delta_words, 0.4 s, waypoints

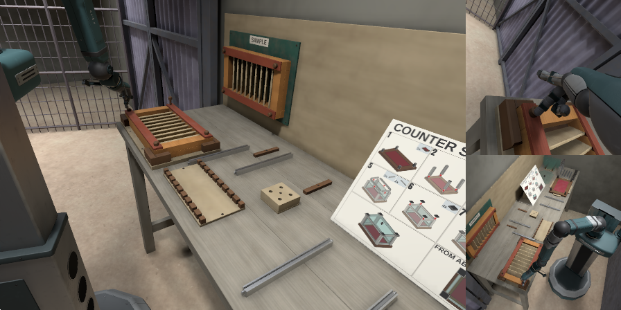R -450 400 1115, 2 99 16, 16 -16 97, 0, tips 52 87 90, 16 52 126, 6 44 74. Base. Camera 482, 2 49 87, 100 -3 0

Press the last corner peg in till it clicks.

R right 40 up 50 away 30 tipaway 0t478457489i495498498m500500500 B500500500
